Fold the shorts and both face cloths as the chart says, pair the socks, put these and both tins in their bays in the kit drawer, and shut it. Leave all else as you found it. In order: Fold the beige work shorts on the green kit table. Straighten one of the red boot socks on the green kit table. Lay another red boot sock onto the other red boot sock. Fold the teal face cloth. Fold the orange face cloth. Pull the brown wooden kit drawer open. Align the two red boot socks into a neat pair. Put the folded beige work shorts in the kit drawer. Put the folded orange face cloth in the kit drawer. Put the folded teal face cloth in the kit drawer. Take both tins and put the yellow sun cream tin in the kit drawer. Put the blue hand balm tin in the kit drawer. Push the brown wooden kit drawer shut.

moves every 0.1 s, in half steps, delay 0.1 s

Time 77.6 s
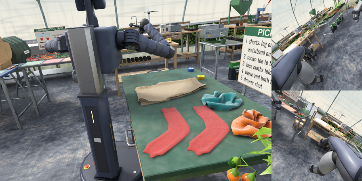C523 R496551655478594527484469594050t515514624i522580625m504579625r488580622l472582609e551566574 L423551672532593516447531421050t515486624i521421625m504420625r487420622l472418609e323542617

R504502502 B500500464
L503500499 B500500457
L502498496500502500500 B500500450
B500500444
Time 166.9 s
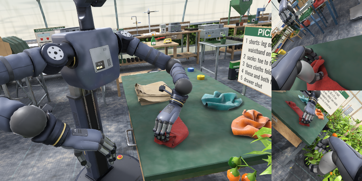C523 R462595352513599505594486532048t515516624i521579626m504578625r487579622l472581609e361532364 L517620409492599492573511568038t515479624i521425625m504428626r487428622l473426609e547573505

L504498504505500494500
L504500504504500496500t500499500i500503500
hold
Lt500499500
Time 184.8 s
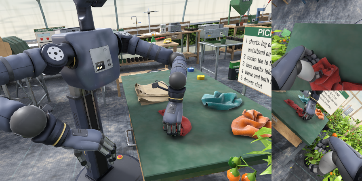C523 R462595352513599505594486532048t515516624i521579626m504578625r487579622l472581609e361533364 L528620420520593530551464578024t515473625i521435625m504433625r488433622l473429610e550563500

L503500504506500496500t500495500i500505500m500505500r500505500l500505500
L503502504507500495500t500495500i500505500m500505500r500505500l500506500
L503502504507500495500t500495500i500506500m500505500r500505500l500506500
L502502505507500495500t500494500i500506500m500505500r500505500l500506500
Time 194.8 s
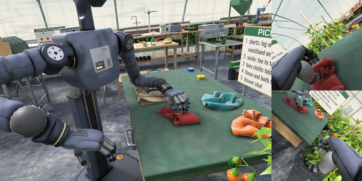C523 R462595352513599505594486532048t515516624i521579626m504578625r487579622l472581609e361532364 L542614444525578442470563571039t515480624i521426625m504427625r487429622l472425610e489605561

L501496498
L501496498502500501500
hold
hold
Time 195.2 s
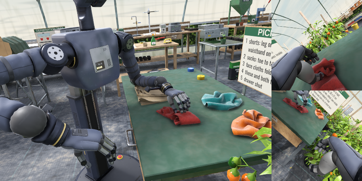C523 R462595352513599505594486532048t515516624i521579626m504578625r487579622l472581609e361532364 L542613444524579443469562573040t515481624i521426625m504426625r488426622l473423609e490606559

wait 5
L496496507502500501500
L494492517506498501500
L490486524510498503500
L489482526513498506500
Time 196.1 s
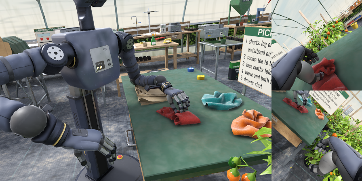C523 R462595352513599505594486532048t515516624i521579626m504578625r487579622l472581609e361532364 L541612446524580445469560574040t515481624i521426625m504426625r488426622l473423609e489606560

L493480519516498508500
L496480507520498510500
L498480499524500510500
L498480495526500511500
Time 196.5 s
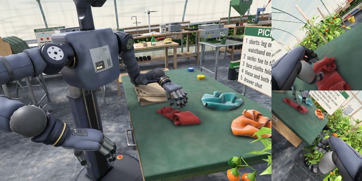C523 R462595352513599505594486532048t515516624i521579626m504578625r487579622l472581609e361532364 L539609450520587455464549580040t515481624i521426625m504426625r488426622l473423609e491606559

L500482496528500512500
L502484496527500513500
L502488496527500513500
L503494495528500512500
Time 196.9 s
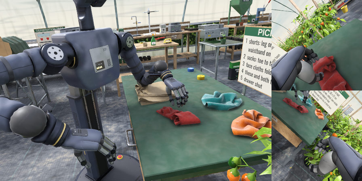C523 R462595352513599505594486532048t515516624i521579626m504578625r487579622l472581609e361532364 L539605450512596474461529587040t515481624i521426625m504426625r488426622l473423609e504606549

L504498491528500512500
L504498487528500512500
L505498480528502512500
L508500475525502513500
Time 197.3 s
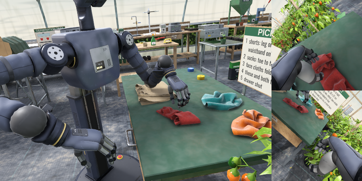C523 R462595352513599505594486532048t515516624i521579626m504578625r487579622l472581609e361532364 L539604449503600495459506591040t515481624i521426625m504426625r488425622l473423609e516604537

L512502472523500512500
L512502472522500509500
L509500478519500507500
L505500485513500506500
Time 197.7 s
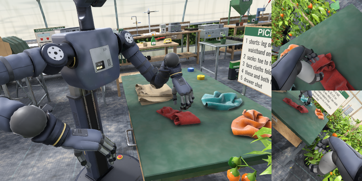C523 R462595352513599505594486532048t515516624i521579626m504578625r487579622l472581609e361532364 L541605444494599513460485590040t515481624i521426625m504426625r488425622l473423609e525600522

L502500492505500503500
hold
hold
L501502494500502500500t500504500i500496500m500496500r500496500l500496500
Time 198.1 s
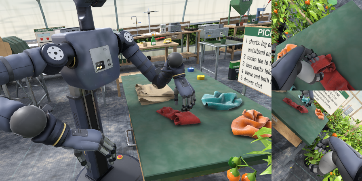C523 R462595352513599505594486532048t515516624i521579626m504578625r487579622l472581609e361532364 L542605442491598519460479589040t515481624i521426625m504426625r488425622l473423609e527599518

L502506483504504502500
L502510474505508503500
L504516470508512502500
L504520473510514503500r500499500
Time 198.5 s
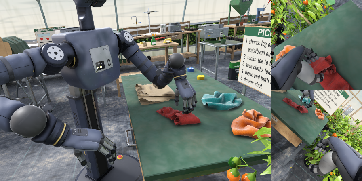C523 R462595352513599505594486532048t515516624i521579626m504578625r487579622l472581609e361532364 L542606439491597522464476590047t515484624i521422625m504422625r488422622l473420609e527598514

L505522476510514503500
L505524480507514504500
L504528488507514504500
L504530493506512501500
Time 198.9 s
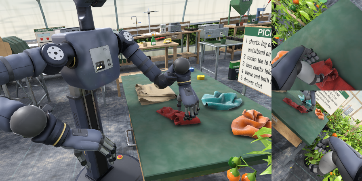C523 R462595352513599505594486532048t515516624i521579626m504578625r487579622l472581609e361532364 L543611433492595530474469591048t515485624i521422625m504422625r487421622l473420609e529596509

L502532496504508500500
L500528500
L499522502
L499512502
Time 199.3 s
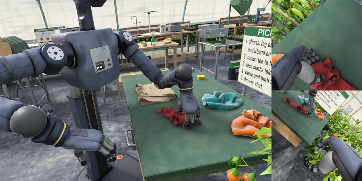C523 R462595352513599505594486532048t515516624i521579626m504578625r487579622l472581609e361532364 L544617433493594534480465592048t515485624i521422625m504422625r487421622l473420609e528596509

hold
hold
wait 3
L501502503500502500500t500495500i500505500m500504500r500505500l500505500
L499504506
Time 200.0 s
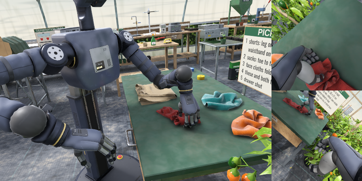C523 R462595352513599505594486532048t515516624i521579626m504578625r487579622l472581609e361532364 L544619433493594534480466592048t515485624i521422625m504422625r487421622l473420609e528597509

L498504508t500495500i500505500m500504500r500505500l500505500
L498502508t500496500i500505500m500504500r500505500l500505500
L501502507t500496500i500505500m500504500r500505500l500505500
L501502507t500496500i500505500m500504500r500505500l500505500
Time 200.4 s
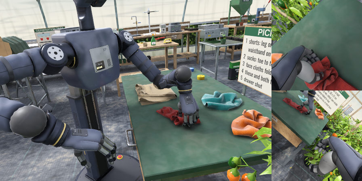C523 R462595352513599505594486532048t515516624i521579626m504578625r487579622l472581609e361532364 L544619434493594534481466592035t515479624i521430625m504428625r488428622l473427609e528597511

L499502506t500496500i500505500m500504500r500505500l500505500
L496500507t500496500i500505500m500504500r500505500l500505500
L498500508t500496500i500505500m500504500r500505500l500505500
L498500508t500496500i500505500m500504500r500505500l500505500
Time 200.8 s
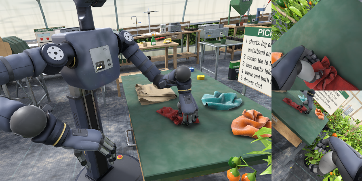C523 R462595352513599505594486532048t515516624i521579626m504578625r487579622l472581609e361532364 L543619436493594534481466592026t515475624i521436625m504433625r487434622l473433609e528597512

L498502508t500495500i500505500m500504500r500505500l500505500
L498502508t500495500i500506500m500504500r500505500l500505500
L499500506t500495500i500506500m500504500r500505500l500505500
L499500506t500494500i500506500m500504501r500506500l500505500
